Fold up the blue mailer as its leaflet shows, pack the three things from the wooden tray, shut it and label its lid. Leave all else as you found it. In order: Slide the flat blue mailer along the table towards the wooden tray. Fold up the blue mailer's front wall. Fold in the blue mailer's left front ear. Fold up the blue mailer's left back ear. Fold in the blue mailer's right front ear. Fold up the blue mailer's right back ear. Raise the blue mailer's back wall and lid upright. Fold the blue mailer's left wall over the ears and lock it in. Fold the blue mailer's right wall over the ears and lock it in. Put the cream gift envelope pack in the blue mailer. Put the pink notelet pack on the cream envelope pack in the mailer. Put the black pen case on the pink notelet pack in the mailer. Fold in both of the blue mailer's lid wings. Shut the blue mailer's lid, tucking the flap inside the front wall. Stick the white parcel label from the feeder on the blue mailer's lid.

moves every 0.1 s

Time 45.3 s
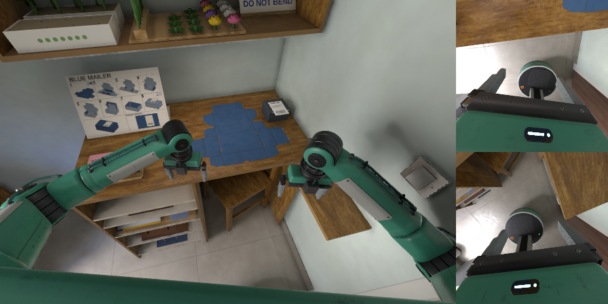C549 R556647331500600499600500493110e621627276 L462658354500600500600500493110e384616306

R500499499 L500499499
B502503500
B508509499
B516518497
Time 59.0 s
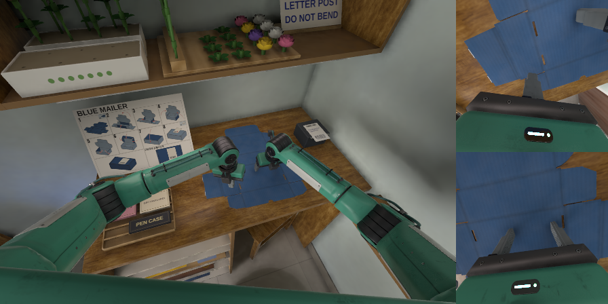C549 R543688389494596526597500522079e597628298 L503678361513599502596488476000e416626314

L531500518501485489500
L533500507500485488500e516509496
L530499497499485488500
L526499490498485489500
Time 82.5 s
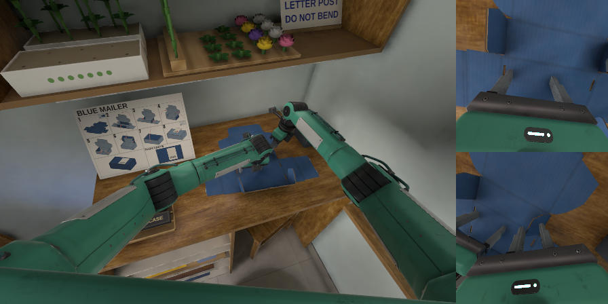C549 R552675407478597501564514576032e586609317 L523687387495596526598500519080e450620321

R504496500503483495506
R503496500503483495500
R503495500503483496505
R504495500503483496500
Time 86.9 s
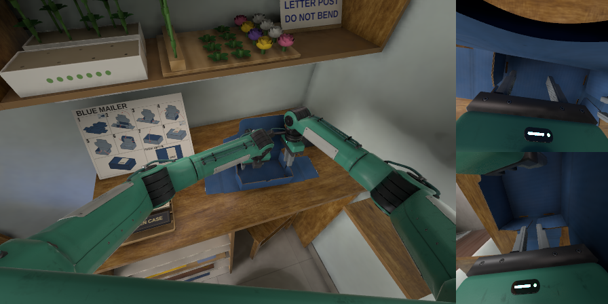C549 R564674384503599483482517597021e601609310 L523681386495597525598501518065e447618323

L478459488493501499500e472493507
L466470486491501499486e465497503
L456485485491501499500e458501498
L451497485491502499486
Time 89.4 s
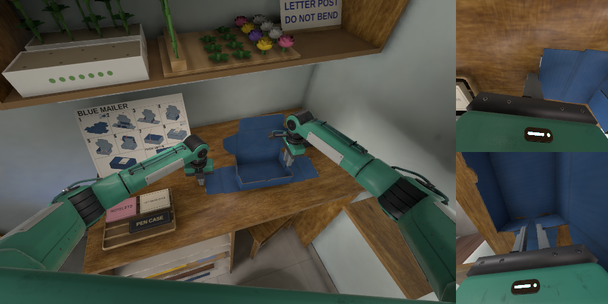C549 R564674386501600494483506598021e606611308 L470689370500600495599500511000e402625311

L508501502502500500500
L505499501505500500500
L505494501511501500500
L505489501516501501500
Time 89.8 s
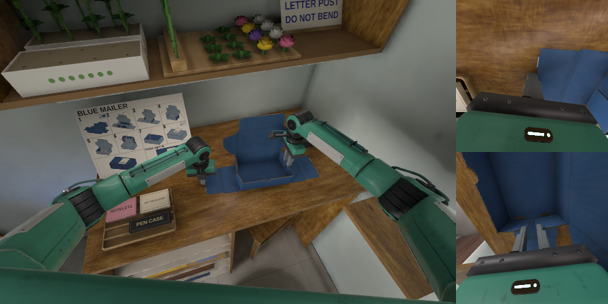C549 R564674386501600494483506598021e606611307 L472688370499600503599501511000e401625309

L506485501519500501500
R500511498500500500500 L508483501520500501500
L510483501519499501500e494500496
L513484502518496501500e500502498
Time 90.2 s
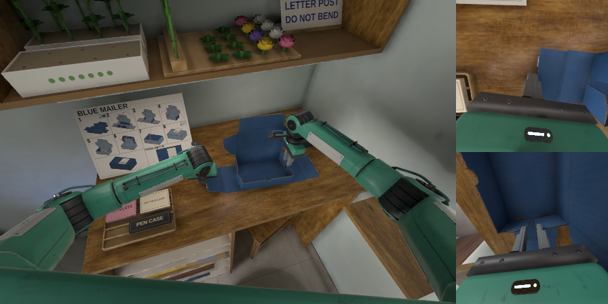C549 R564674386501600495483505598021e607611307 L473682370495595531599501512000e397626306

L515484503516492502500
L517486503513490502500
L520490504512491502500
L521494505511495502500
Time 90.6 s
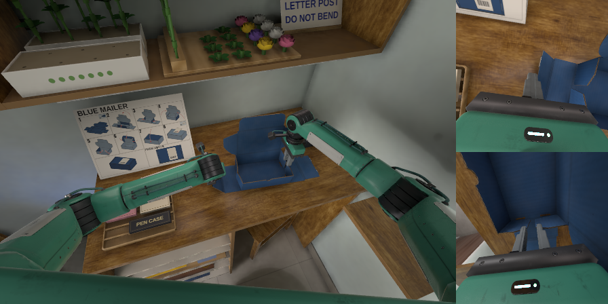C549 R564674386501600495483505598021e606611307 L478676371487587547597501524000e402628307

L521499507507501501500
L517500509504506500500
L510500506502505500500
L503500503
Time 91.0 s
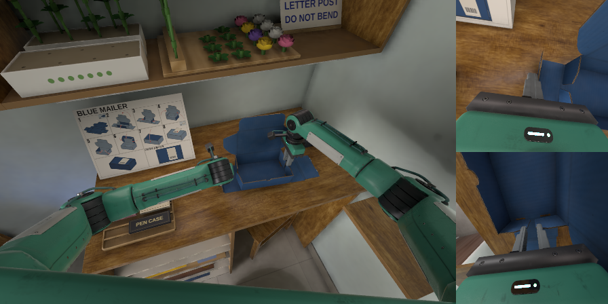C549 R564674386501600495482505598021e606611307 L486675374487582556598500521000e407629308

hold
hold
R500512499502500500496 L505491505500502500500
R500512499505500501500 L511481510500504500500e505491512
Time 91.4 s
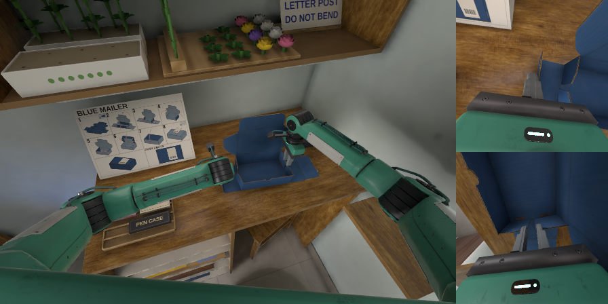C549 R564674386501600496482504598015e607612306 L486674375488582556598500520000e407628309

R500510499 L515477509e510490514
L518478505500501500522e514493512
L518480503e516495511
L516484503500500500540
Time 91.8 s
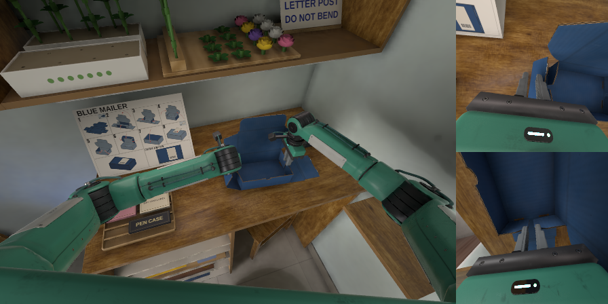C549 R564674386500600500482500598015e608612305 L493664378490582557598500517022e412625314

L518490503500500500526
L520496504500500500529
L521505504
L520512503500500500505
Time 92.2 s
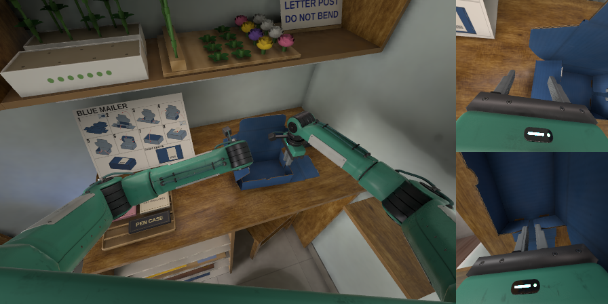C549 R564674386500600500482500598015e608612305 L502662379490582557598500517072e421625317

L518518502
L517520502500500500492
L515518502e516502500
L513515502500500500480
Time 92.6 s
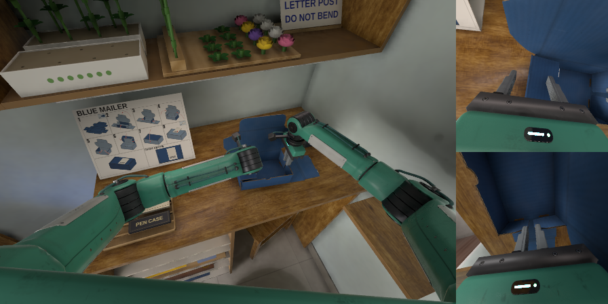C549 R563674386500600500482500598015e608612305 L509669380489582557598500518066e429627316

L512511502
L511507502
L506506501
L501507500499501500493
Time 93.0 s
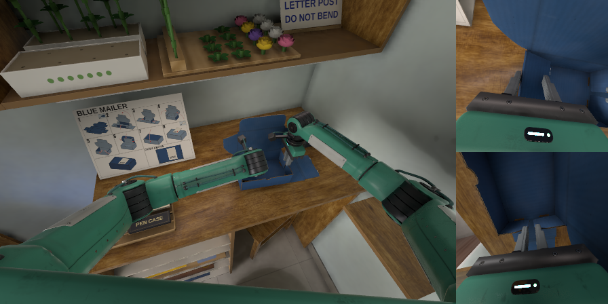C549 R563674386500600500482500598015e608612305 L513673381489581557598501518046e433627316

L499510500
L499513500500500499492
L498514499
L498515499500500500490
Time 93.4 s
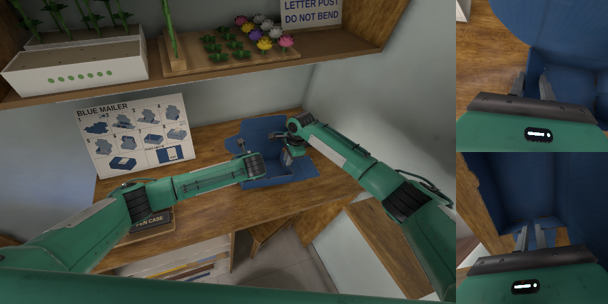C549 R564674386500600500482500598016e608612305 L513677381489582557598500518032e433629315

L496514499499500500489
L496513499499501500492
L494511498499500502500
L494510498499500504500
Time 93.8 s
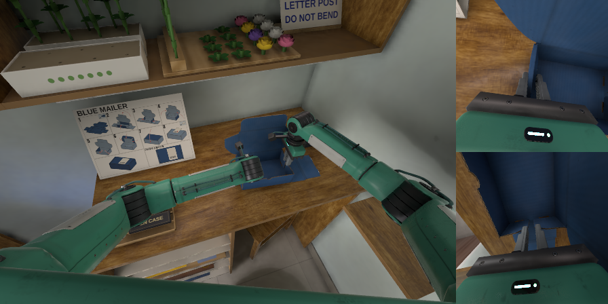C549 R563674386500600500482500598016e608612305 L511681381489582557598501518017e432630314

L492508499498500506500e502497503
R501509498499500500506 L491506499498500506493e502496504
hold
R501509498500500499500 L494503500
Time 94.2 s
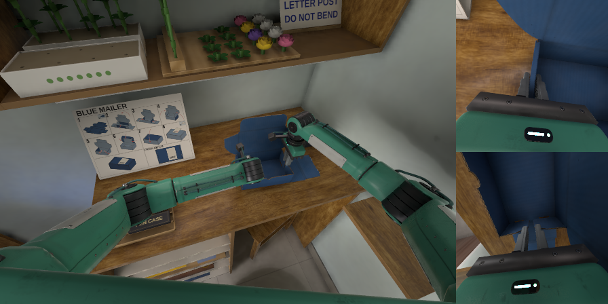C549 R563674386499600500482500598016e607612305 L509683380485582556598507517012e432629314

L494507500
R500508498 L494511500500499503497
L493515500
L493519499
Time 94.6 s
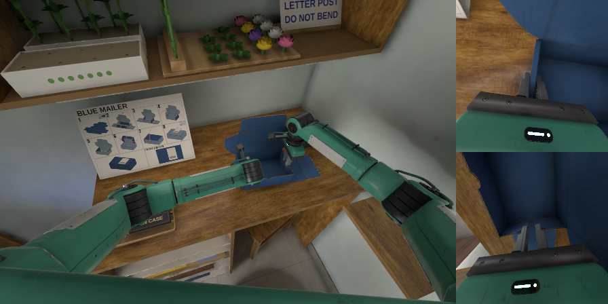C549 R563674386499600501482499598017e608612305 L510684381486581557598506517011e433630314

L492519499498499503506
L492520499
L492520500
L492517501501500503504
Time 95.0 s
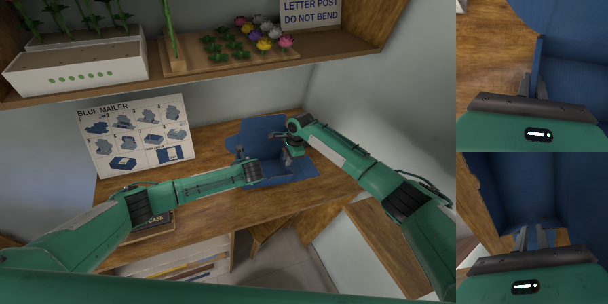C549 R563674387499600501482499598020e607612306 L510686381486583554598506517012e433630314

L494508501502500500500
L495502501503500497500
L495500501503500499506
hold
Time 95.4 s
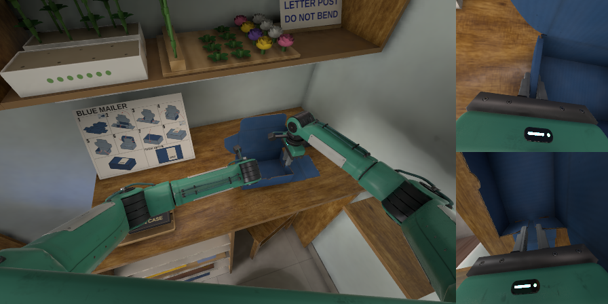C549 R563674386499600500482500598019e608612305 L510686380489583555598501518009e431631312

hold
L495500501502500501500
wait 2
R502497498499500499506
R503486497499501499504
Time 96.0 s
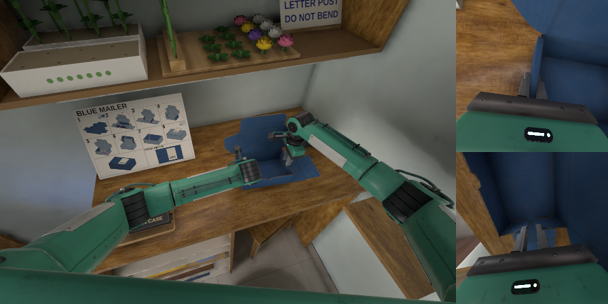C549 R563673386500600500482500598024e608612304 L509686380490583555598501517009e431631312

R511481495500506500500e512491498
R520481493501511500496
R521489493500515500500
R517496495500518500500
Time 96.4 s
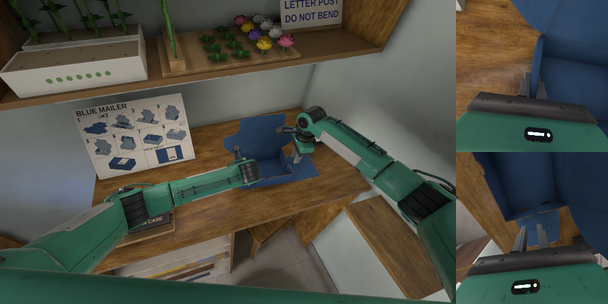C549 R570667383500600500497500600021e614609301 L509685380489582556598501518009e430631311

R514499497500518500500
R513499497500518500496
R514498497500518500500
R515499496500518500500
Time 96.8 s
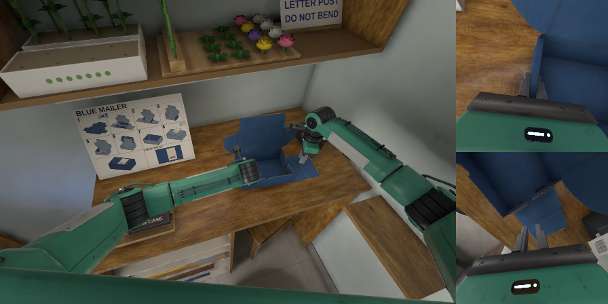C550 R577666382500600500524500597017e618610298 L509685379489583555598501518009e430631311

R515499498500519500500
R514500500499518499495
R514501503499518499500
R514503505499518499500
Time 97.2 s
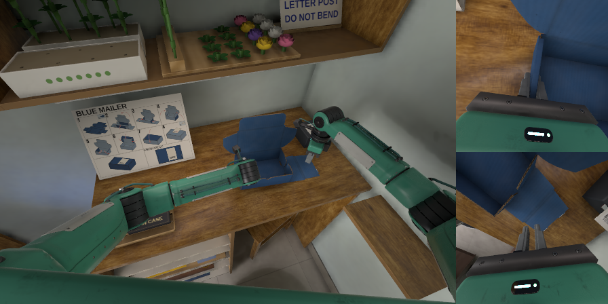C550 R584667382500600499551501586012e619611296 L509685380489583555598501518009e430631311

R514503506500518499500
R513502507500518499496
R513503507499518499500
R513503507499518499500
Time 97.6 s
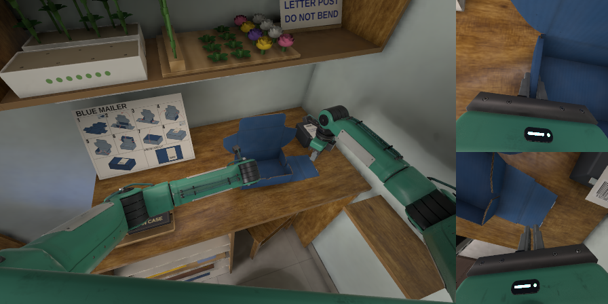C549 R590668386501600498573501569006e617611298 L509685380489582555598501518009e430631311

R514502507500518499500
R514502508500518499500
R514503508499518499500
R513504507499518499494
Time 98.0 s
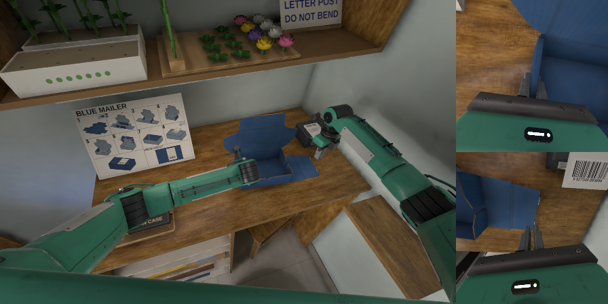C549 R597670389501600496589501546006e615611300 L509685380489582555598501518009e430631311

R513508507499517499500
R512516506500516499500
R507531504500511499500
R503542501
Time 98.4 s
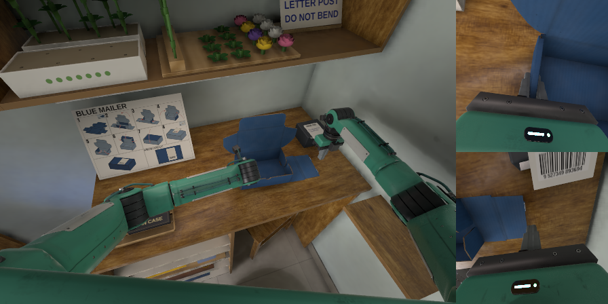C550 R602678392501600495597500524000e610612303 L509685379489583555598501518009e430631311

R500535499500501500500
R499521498
R499507499
hold
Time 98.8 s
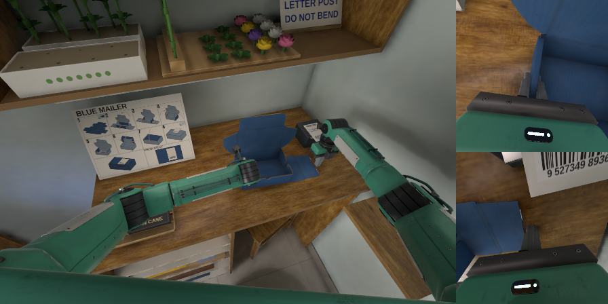C549 R603689393501600495597500523000e606614304 L509685380489582556598501518009e430631312

hold
hold
hold
R496502500
R492502501
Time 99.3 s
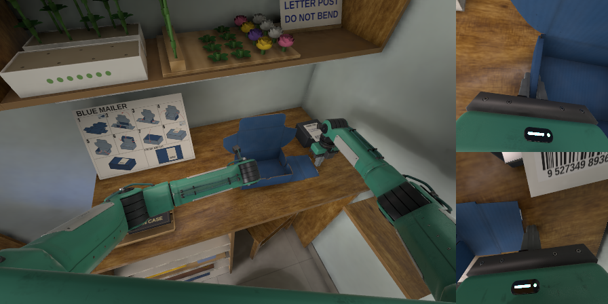C549 R603689393501600495597500523000e605614305 L509685380489582556598501518009e430631312

R488502501
R485502500501499500500e497500502
R487500499502499501500
R491498498504499502500
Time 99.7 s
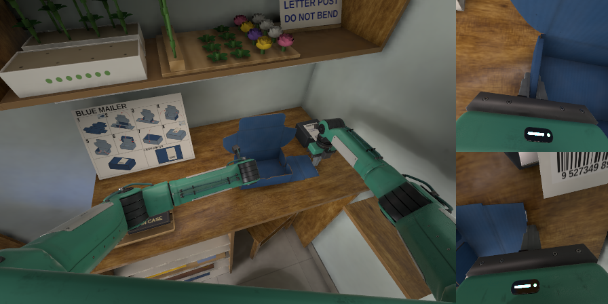C549 R600688393502600497597499523000e606614304 L508685380489583555598501518009e430631311

R493494498510499504500
R493489498516499505500
R492485497519499506500
R490483498519500507500
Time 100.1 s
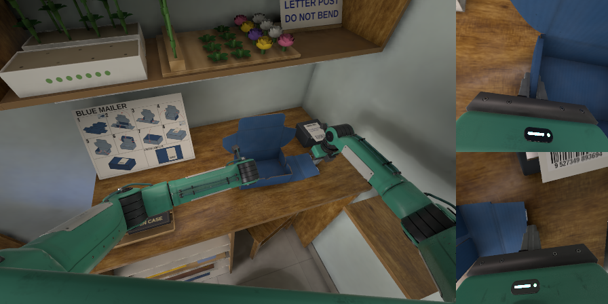C549 R599684393496598521597499523000e616618292 L508685380489583555599501517009e429631311

R488483498518501506500
R486483497518503505500
R484484496516507504500
R483486496513510504500
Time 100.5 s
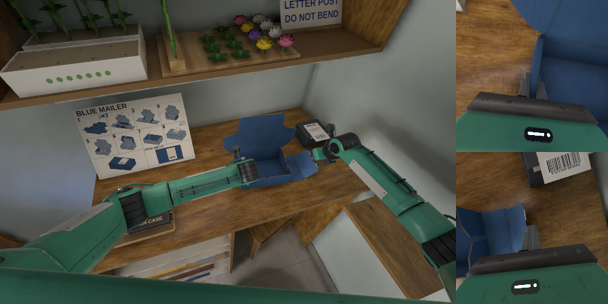C549 R595677392494589545599499514000e624622279 L508685380489583555598501517009e429631312

R481489497511509503500
R479493497510505502500
R477498499507498502500
R479501501504494501500
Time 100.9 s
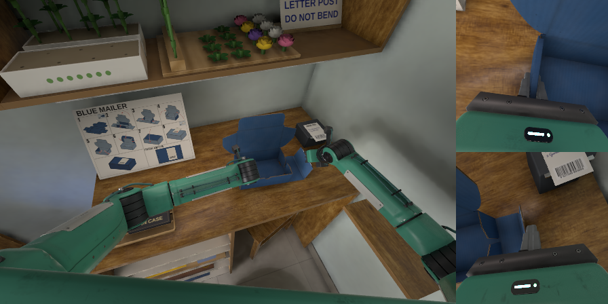C549 R587675392494582556599500511000e623626274 L508685380489583555598501518009e430631312

R487499502502495500500
R494499500
hold
hold
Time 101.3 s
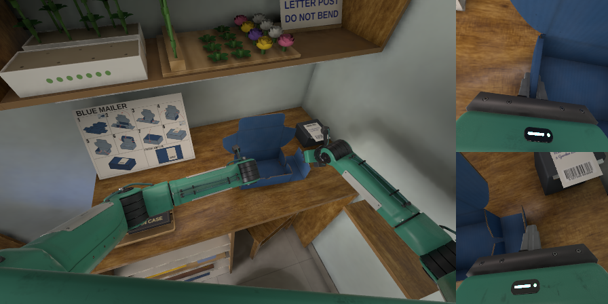C549 R585675393492582557599500514000e623626274 L508685380489583555598501518009e430631312

R494490502500498501500
R488481504500496500500
R484477502
R482478498500499500522
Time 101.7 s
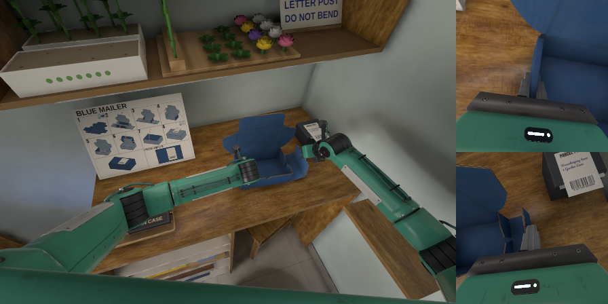C549 R580667393490582556599500517000e623625277 L508685380489583555598501518009e430631312

R482479497
R482482497500500500540
R481488496500500500526
R480495496500500500530
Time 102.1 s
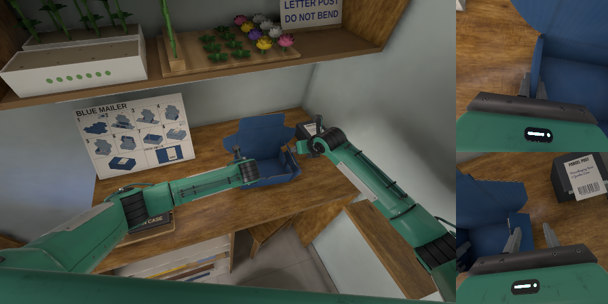C549 R573661392490582556598500517058e621625279 L508685380489583555598501518009e430631312

R479504496e492504505
R479511496500500500505
R481516496
R482519496500500500492
